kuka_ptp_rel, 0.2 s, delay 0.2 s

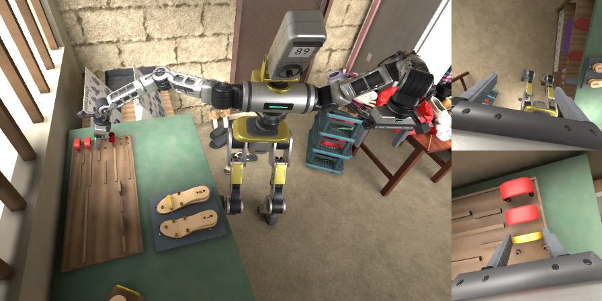R joints 95 124 -115 59 -86 49 12, 15 -812 820, 9 -36 -93, -97 -26 0, 58. L joints 155 32 -131 79 139 -103 33, 412 231 1230, 0 0 -100, 0 -100 0, 110. Torso joints 374. Base. Camera 983 -289 1787, -69 7 -72, 4 100 6

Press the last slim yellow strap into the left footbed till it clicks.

R: PTP_REL {A1 -5.54, A2 0.16, A3 3.38, A4 9.48, A5 -3.18, A6 0.28, A7 10.47}
R: GRIP(47.9)
L: PTP_REL {A1 0.06, A2 -0.07, A3 0.03, A4 -0.14, A5 0.05, A6 -0.13, A7 -0.02}
SET_torso({t1 -0.8})
